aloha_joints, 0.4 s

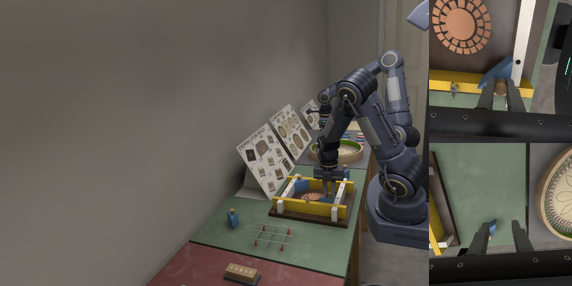R joints 30 10 22 106 -26 64 3, 392 -330 1017, 0 0 -100, -1 -100 0, 36. L joints -21 25 8 129 -33 41 -34, 309 87 921, 0 0 -100, -100 -1 0, 18. Torso joints 524. Base. Camera 100 1275 1564, 49 -82 -30, -87 -48 -13
[-0.369, 0.439, 0.133, 2.249, -0.570, 0.717, -0.588, 0.16, 0.528, 0.172, 0.380, 1.853, -0.459, 1.116, 0.054, 0.32, 0.524, 0.000, 0.000, 0.000]

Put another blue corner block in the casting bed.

[-0.377, 0.493, 0.101, 2.267, -0.622, 0.647, -0.546, 0.00, 0.528, 0.172, 0.380, 1.853, -0.459, 1.116, 0.054, 0.32, 0.524, 0.000, 0.000, 0.000]
